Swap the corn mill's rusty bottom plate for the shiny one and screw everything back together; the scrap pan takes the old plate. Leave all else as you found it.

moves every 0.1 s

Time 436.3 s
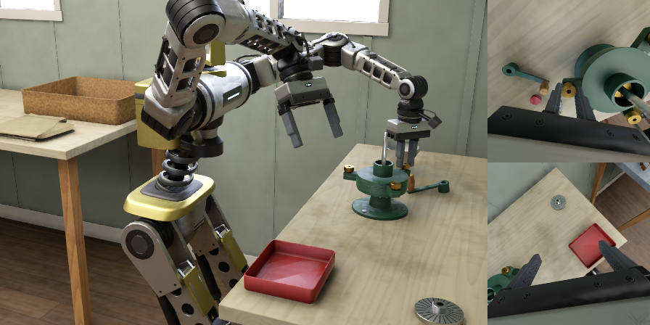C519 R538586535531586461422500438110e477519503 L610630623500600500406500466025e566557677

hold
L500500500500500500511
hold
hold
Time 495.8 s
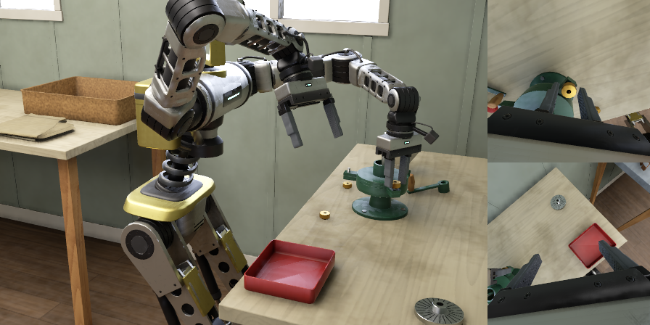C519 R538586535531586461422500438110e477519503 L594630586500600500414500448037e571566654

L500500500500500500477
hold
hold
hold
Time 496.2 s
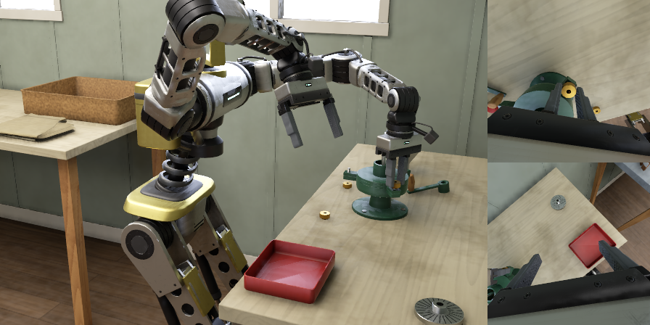C519 R538586535531586461422500438110e477519503 L594630586500600500414500449027e571566654

L500500500500496500500
L500500500500478500500
L500500500500458500500e500497499
L500500500500449500500
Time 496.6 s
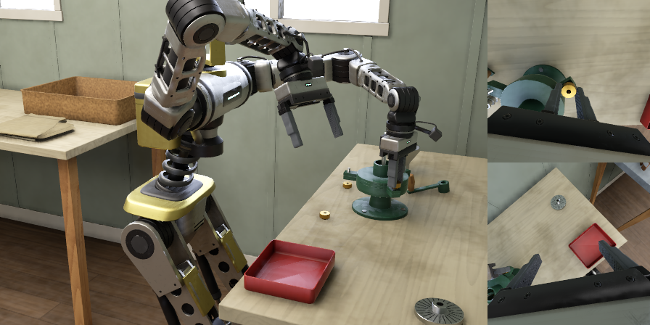C519 R538586535532586461422500438110e477519503 L594629586500600500444500417027e571566654

L500500500500447500500e499494500
L500500500500447500500
L500500500500447500500
L500500500500447500500e499495500
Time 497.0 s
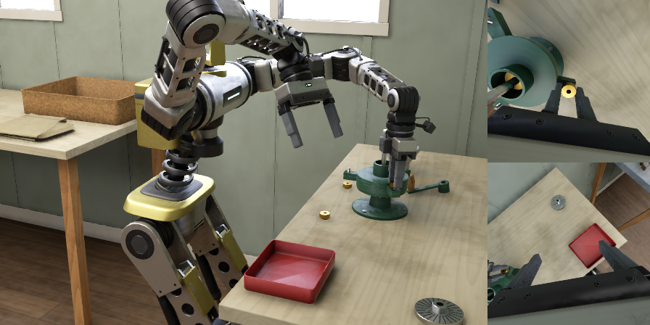C519 R538586535531586461422500438110e477519503 L594629586500600500521500402027e571564654

L500500500500448500500
L500500500500448500500
L500500500500447500500
L500500500500447500500e499493498
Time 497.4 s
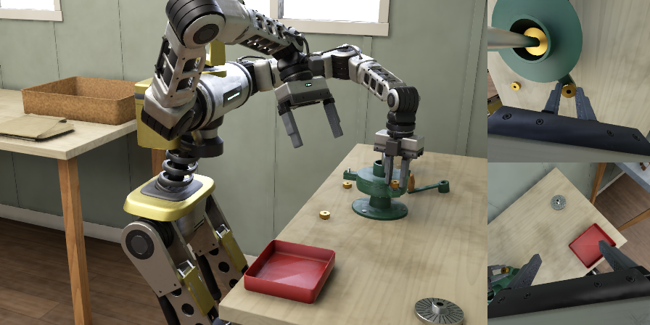C519 R538586535531586461422500438110e477519503 L594629586500600500585500447027e571563654

L500500500500447500500
L500500500500447500500
L500500500500447500500e499495498
L500500500500447500500
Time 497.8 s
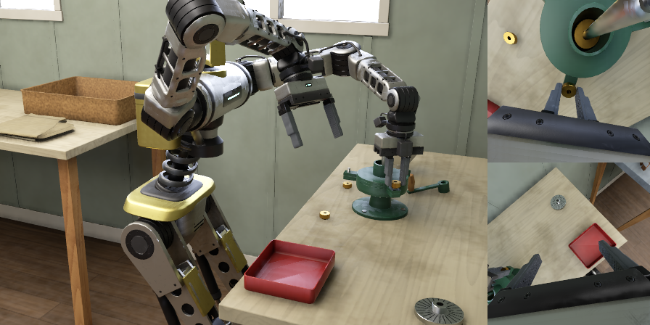C519 R538586535531586461422500438110e477520503 L594629586500600500597500525027e571560653

L500500500500448500500
L500500500500448500500e499494498
L500500500500447500500
L500500500500447500500
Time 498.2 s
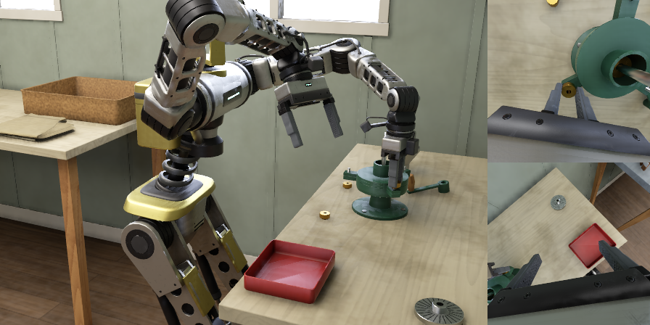C519 R538586535531586461422500438110e477519503 L594629586500600500549500587027e570558652

L500500500500447500500e498493497
L500500500500447500500
L500500500500447500500
L500500500500447500500e498492497
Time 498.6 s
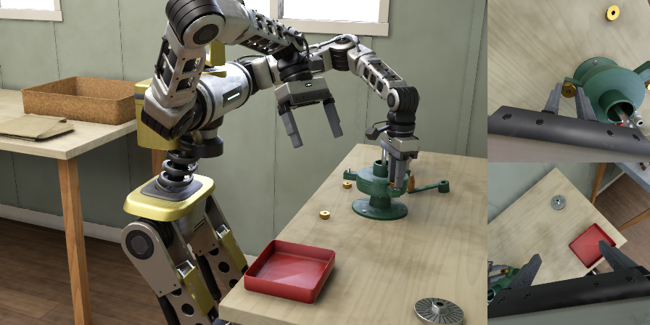C519 R538586535531586461422500438110e477520503 L594629586500600500470500596027e570556651

L500500500500447500500
L500500500500448500500
L500500500500451500500e497492497
L500498500500470500500
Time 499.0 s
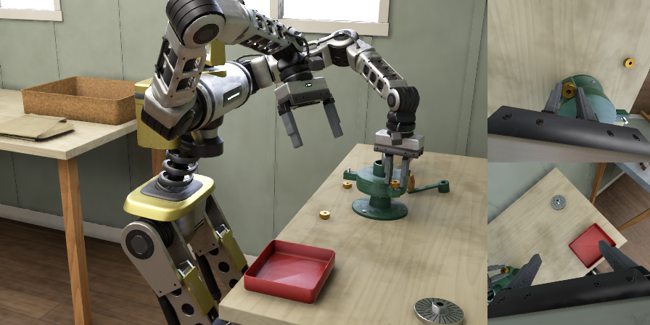C519 R538586535531586461422500438110e477519503 L594629586500600500414500551027e568552650

L500496500500490500500
hold
hold
hold
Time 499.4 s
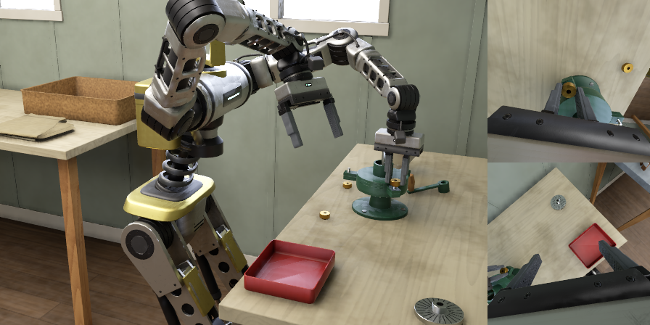C519 R538586535531586461422500438110e477519503 L594628586500600500412500548027e568551650

L500494500
L498488500500501500500
L487490498500504500500
L474498495500508500500
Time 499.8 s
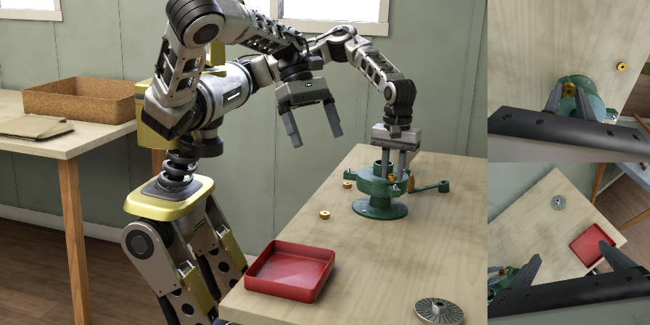C519 R538586535531586461422500438110e477519503 L592625586500600500413500550027e568549651

L463507492500516500500
L456516491500524500500e499498494
L455524491500527500500
L457528492500527501500
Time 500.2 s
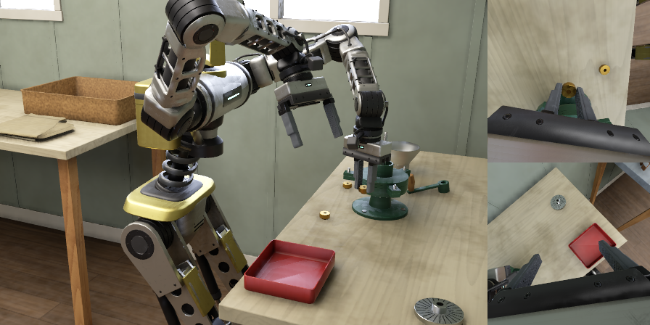C519 R538586535531586461422500438110e477520503 L571633582501600500438500578027e567549648

L463534493500527501500
L471538494500525500500
L483537497500518500500e503517484
L493532499500510500500
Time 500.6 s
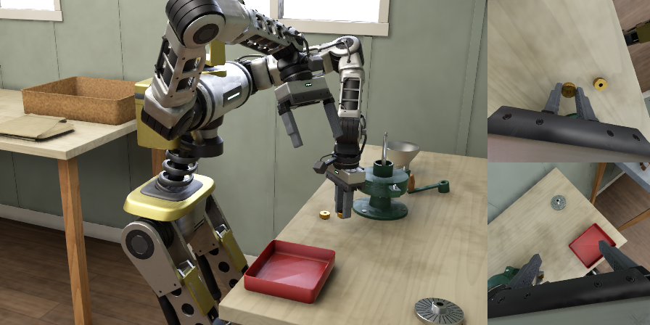C519 R538586535531586461422500438110e477519503 L561647580500600501465500594027e569556641

L499523500
L500514500500501500500
L500506500
L500501500
hold
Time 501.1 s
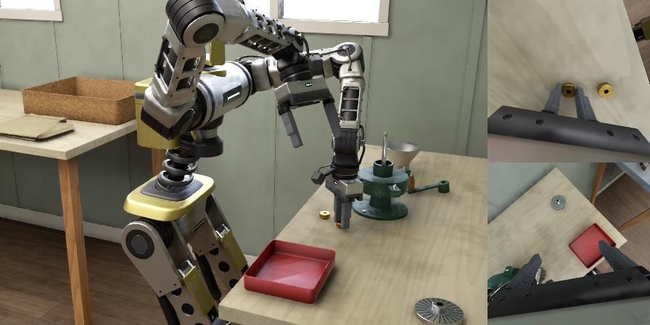C519 R538586535531586461422500438110e477519503 L561654580501600500468500595027e569560639

hold
L500501500500499500516
hold
L500500500500500500500
hold
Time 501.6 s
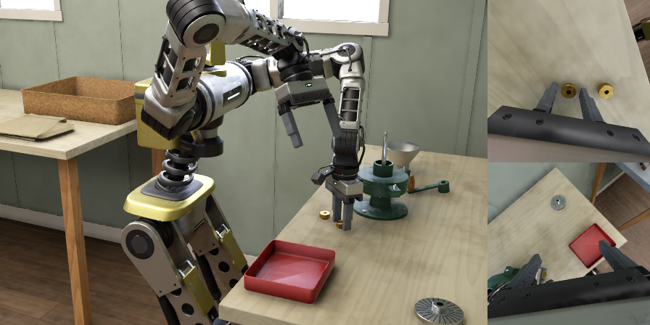C519 R538586535531586461422500438110e477519503 L561654580501600500468500595043e569560639

hold
hold
L500493500
L499484502500499501528
L496474510499496503500
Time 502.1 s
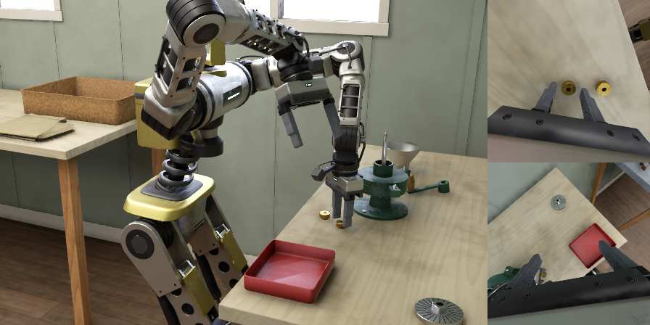C519 R538586535531586461422500438110e477519503 L560651580500600500467500595060e569558641

L493468521498492505500
L492468531495486509500e497484550
L492472537493481513500
L495474540492478515500
